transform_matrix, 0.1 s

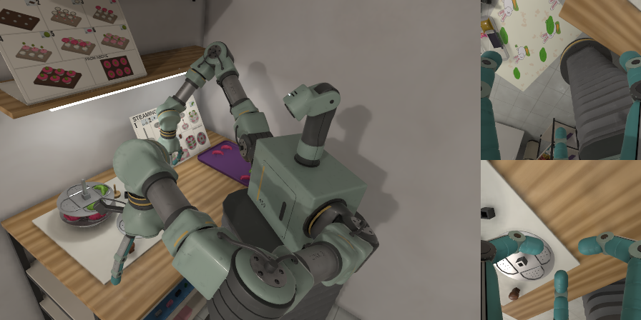R 260 -515 978, 1 0 -100, -79 61 -1, 45, tips 0 -31 133, 26 15 133, -26 16 133. L 450 49 1175, 0 0 -100, 0 -100 0, 142, tips 0 82 147, 71 -41 147, -71 -41 147. Base. Camera 522 495 1721, -43 -72 -55, -89 43 13
right matrix: -0.607 -0.794 0.009 0.260 -0.794 0.607 0.000 -0.515 -0.005 -0.007 -1.000 0.978; gripper: 0.045; thumb: 0.000 -0.031 0.133; index: 0.026 0.015 0.133; middle: -0.026 0.016 0.133
left matrix: 1.000 0.000 -0.004 0.450 0.000 -1.000 0.000 0.049 -0.004 0.000 -1.000 1.175; gripper: 0.142; thumb: 0.000 0.082 0.147; index: 0.071 -0.041 0.147; middle: -0.071 -0.041 0.147
base: 0.000 0.000 0.000

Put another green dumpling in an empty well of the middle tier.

right matrix: -0.621 -0.784 -0.004 0.181 -0.784 0.621 0.002 -0.543 0.001 0.004 -1.000 0.965; thumb: 0.000 -0.030 0.133; index: 0.027 0.015 0.133
left matrix: 1.000 0.000 -0.003 0.450 0.000 -1.000 0.001 0.049 -0.003 -0.001 -1.000 1.176
